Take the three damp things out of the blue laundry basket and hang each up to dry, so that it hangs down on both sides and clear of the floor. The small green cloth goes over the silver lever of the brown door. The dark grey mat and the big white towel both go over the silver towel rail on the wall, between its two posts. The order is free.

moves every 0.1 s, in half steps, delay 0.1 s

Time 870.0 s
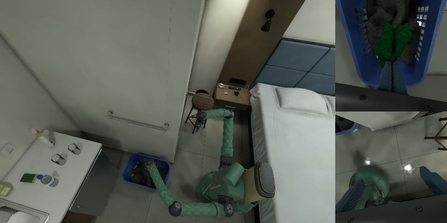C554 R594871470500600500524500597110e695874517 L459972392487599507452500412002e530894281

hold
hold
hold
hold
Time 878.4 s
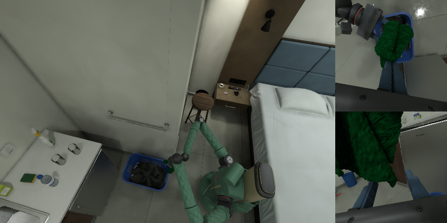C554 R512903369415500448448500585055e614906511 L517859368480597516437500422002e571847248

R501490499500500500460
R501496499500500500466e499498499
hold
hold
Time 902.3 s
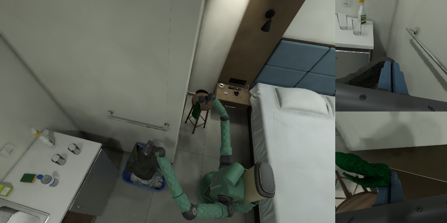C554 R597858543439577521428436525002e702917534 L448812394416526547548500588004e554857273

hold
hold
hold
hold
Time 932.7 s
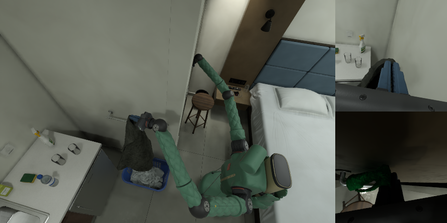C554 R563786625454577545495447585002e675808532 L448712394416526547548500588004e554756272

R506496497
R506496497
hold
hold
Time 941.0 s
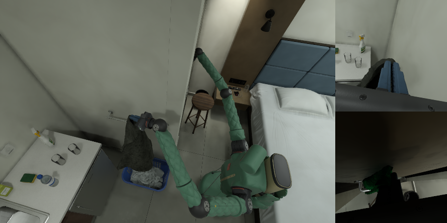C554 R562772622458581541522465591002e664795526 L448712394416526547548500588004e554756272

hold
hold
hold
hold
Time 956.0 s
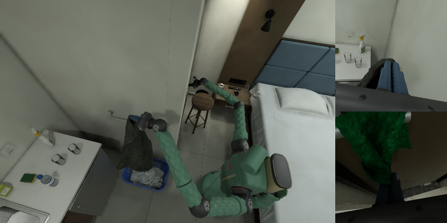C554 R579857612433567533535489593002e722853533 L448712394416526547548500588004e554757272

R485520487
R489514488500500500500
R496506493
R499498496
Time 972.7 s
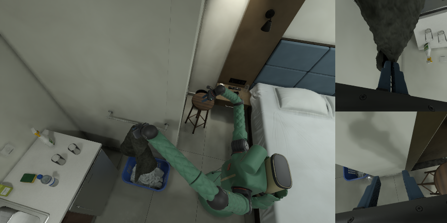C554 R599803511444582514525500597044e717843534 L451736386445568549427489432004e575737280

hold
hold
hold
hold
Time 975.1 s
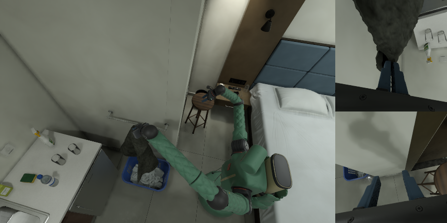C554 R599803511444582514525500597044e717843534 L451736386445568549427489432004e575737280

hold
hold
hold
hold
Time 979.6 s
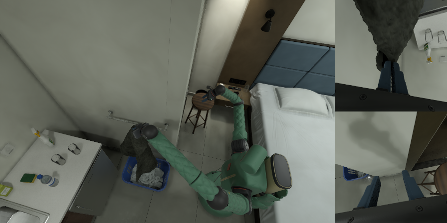C554 R599803511444582514525500597044e717843534 L451736386445568549427489432004e575737280

hold
hold
hold
hold
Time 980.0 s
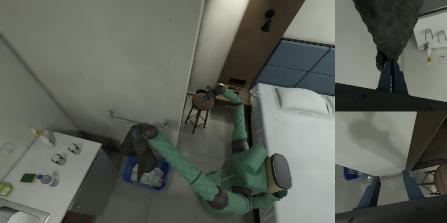C554 R599803511444582514525500597044e717843534 L451736386445568549427489432004e575737280

hold
hold
hold
hold
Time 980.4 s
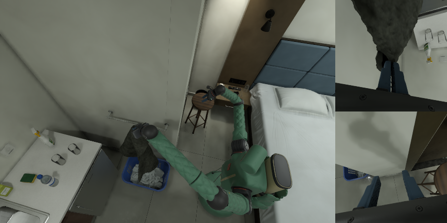C554 R599803511444582514525500597044e717843534 L451736386445568549427489432004e575737280

hold
hold
hold
hold
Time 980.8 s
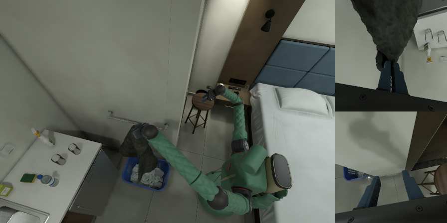C554 R599803511444582514525500597044e717843534 L451736386445568549427489432004e575737280

hold
hold
hold
hold
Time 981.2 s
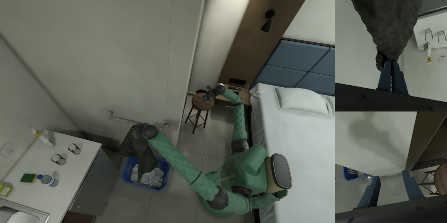C554 R599803511444582514525500597044e717843534 L451736386445568549427489432004e575737280

hold
hold
hold
hold
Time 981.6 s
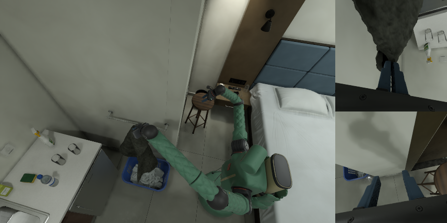C554 R599803511444582514525500597044e717843534 L451736386445568549427489432004e575737280

hold
hold
hold
hold
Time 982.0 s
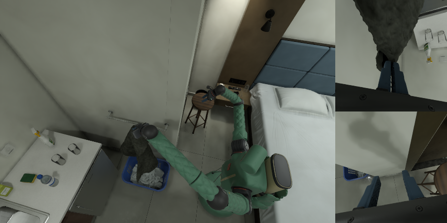C554 R599803511444582514525500597044e717843534 L451736386445568549427489432004e575737280

hold
hold
hold
hold
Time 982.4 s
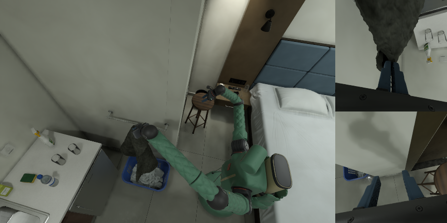C554 R599803511444582514525500597044e717843534 L451736386445568549427489432004e575737280

hold
hold
hold
hold
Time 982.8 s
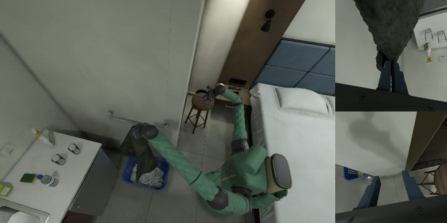C554 R599803511444582514525500597044e717843534 L451736386445568549427489432004e575737280

hold
R497486470496496504516 L509492492
R489474442493494510500 L517492486503500503500
R483464414490494512500 L525490480503502503500
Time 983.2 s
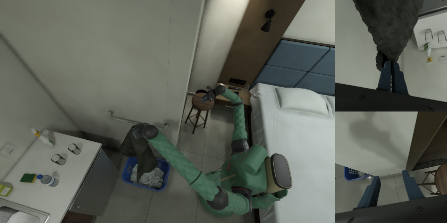C554 R598802507442581511523503597044e715842534 L452736385445568549427489433004e576736278

R481460397487492515500 L526488476501502501500
R479456389484490518500 L529488476
R480456390484490518500 L530492480500502503500
R480454390484490518500 L530492480
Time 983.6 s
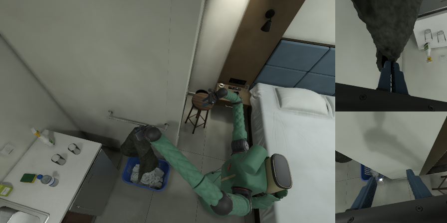C554 R594794486433574500517515597060e709835535 L457735381445567549426488434004e580734272

R480456390484490518500e467462500 L529490478
R480456390484490518500 L529490478501502501500
R481452389484490518500 L529490478
R480454390484490518500 L529490478501502501500e512494492
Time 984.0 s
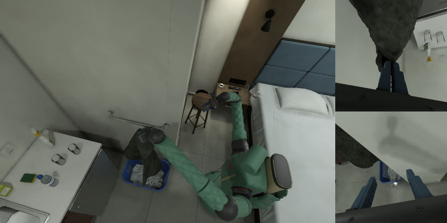C554 R589785464425565488508527596060e702827536 L463734378445567550425487435004e584732266

R480454390484490518500 L529492478500502503500e512492492
R483456393484490518500 L529490478
R480454393484490518500e456454494 L529490478
R474456393484490518500e454450491 L529492478501502501500
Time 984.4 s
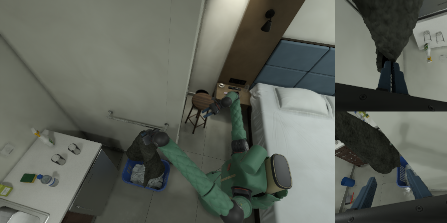C554 R585776441419553475497539592060e692816535 L469734374445567550425486436004e589730261

R470456391484490518500 L531490477
R464460397484490518500 L529490478500502503500
R456462399482490519500 L530490480500502503500
R447466405484490518500e431454482 L529490478
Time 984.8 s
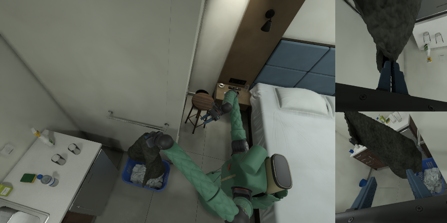C554 R577768419415538464486548586060e679805532 L474733370445567550424485437004e594729256

R440468406484490518500 L529492478501502501500
R434468408485490519500 L529490478500502503500
R431472414485492519500 L529490478500502503500
R431472414484492518500e411466468 L530490480500502503500
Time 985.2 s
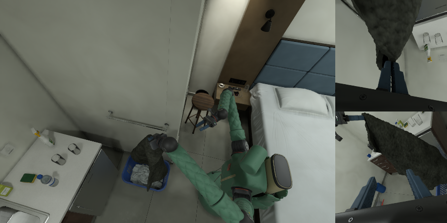C554 R563761399414522455473555579060e661795526 L480733366445567550423484438004e598728251

R432472415484490518500e411472466 L529492478500504503500
R434472417484490518500e401484464 L531490477
R432474418484492518500e392494461 L529490478
R442476429487494515500e402500462 L525492483501502501500
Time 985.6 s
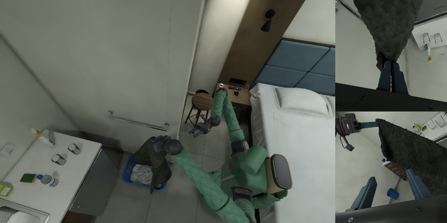C554 R548756382415506447461560570060e642789518 L486732362446567551422483439004e602728245

R457480445490494512500e420508470 L520492487
R480488470494496508500e452510484 L514492492
R496494490
L504492499500502503500
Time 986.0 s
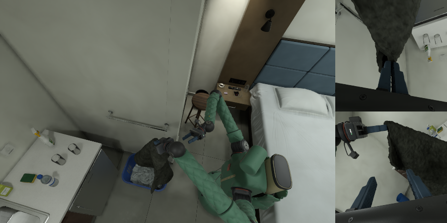C554 R539753372417497444454561565060e632789514 L488732360446567551422483440004e604727243

R503496500 L504492499
hold
hold
L502494496
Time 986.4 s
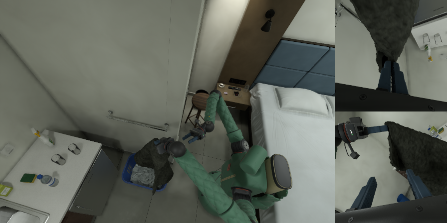C554 R539753372417497444454561564060e632790514 L489732360446567551422482441004e604727243

L503494497503500503500
R504498499
R504498499
hold
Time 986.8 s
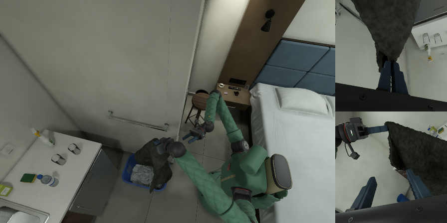C554 R540753373417497444454561565060e632790514 L488732360446567551422482440004e604727243

hold
hold
hold
hold
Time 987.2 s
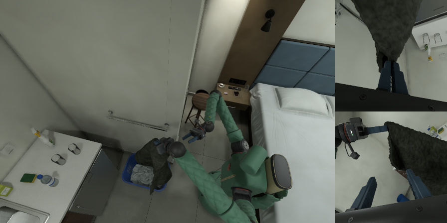C554 R540753373417497444454561565060e632790514 L488732360446567551422482440004e604727243

hold
hold
hold
hold
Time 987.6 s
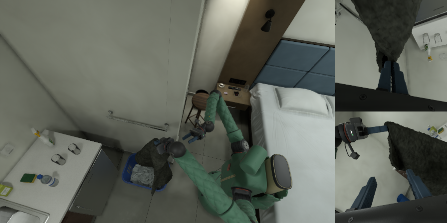C554 R540753373417497444454561565060e632790514 L488732360446567551422482440004e604727243

hold
hold
hold
hold
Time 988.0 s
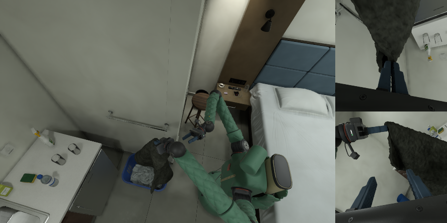C554 R540753373417497444454561565060e632790514 L488732360446567551422482440004e604727243

hold
hold
hold
hold
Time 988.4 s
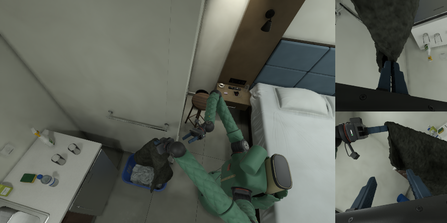C554 R540753373417497444454561565060e632790514 L488732360446567551422482440004e604727243

hold
hold
hold
hold
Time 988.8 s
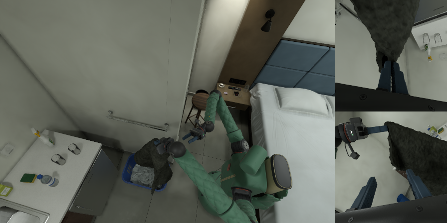C554 R540753373417497444454561565060e632790514 L488732360446567551422482440004e604727243

hold
hold
hold
hold
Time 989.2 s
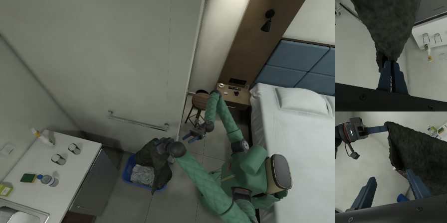C554 R540753373417497444454561565060e632790514 L488732360446567551422482440004e604727243

hold
hold
hold
hold
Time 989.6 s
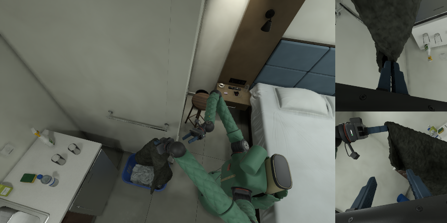C554 R540753373417497444454561565060e632790514 L488732360446567551422482440004e604727243

hold
hold
hold
R486496485499506496484
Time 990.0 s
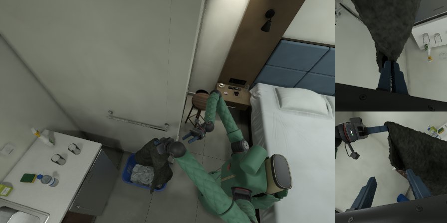C554 R540753373417497444454561565060e632790514 L488732360446567551422482440004e604727243

R470496473497510491500
R453494459499514487500e447466451
R444494451499518484500e440454438
R441494448499520484500e439452431
